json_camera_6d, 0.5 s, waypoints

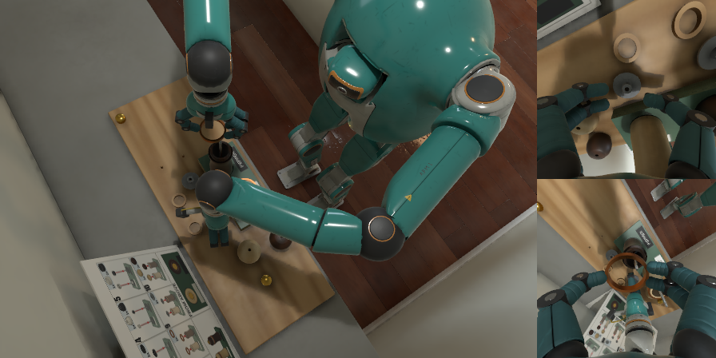R -117 -101 866, -11 33 94, 99 7 9, 49, tips 0 -34 133, 12 32 132, -12 32 133. L -121 100 980, -10 34 93, -13 -93 33, 42, tips 0 30 129, 12 -29 130, -12 -29 130. Base. Camera 1010, 9 -34 -94
{"right": {"position": [-0.117, -0.101, 0.866], "rotation": [0.040, -0.940, 0.339, 0.994, 0.073, 0.086], "gripper": 0.049, "thumb": [0.000, -0.034, 0.133], "index": [0.012, 0.032, 0.132], "middle": [-0.012, 0.032, 0.133]}, "left": {"position": [-0.121, 0.100, 0.980], "rotation": [-0.986, 0.093, -0.137, -0.134, -0.935, 0.329], "gripper": 0.042, "thumb": [0.000, 0.030, 0.129], "index": [0.012, -0.029, 0.130], "middle": [-0.012, -0.029, 0.130]}, "base": [0.000, 0.000, 0.000]}

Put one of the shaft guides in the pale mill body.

{"right": {"position": [-0.102, -0.085, 0.875], "rotation": [-0.036, -0.940, 0.339, 0.994, 0.000, 0.108], "gripper": 0.034, "thumb": [0.000, -0.029, 0.132], "index": [0.012, 0.028, 0.131], "middle": [-0.012, 0.029, 0.132]}, "left": {"position": [-0.123, 0.099, 0.979], "rotation": [-0.986, 0.093, -0.137, -0.133, -0.935, 0.328], "gripper": 0.044, "thumb": [0.000, 0.030, 0.129], "index": [0.012, -0.030, 0.130], "middle": [-0.012, -0.030, 0.130]}, "base": [0.000, 0.000, 0.000]}
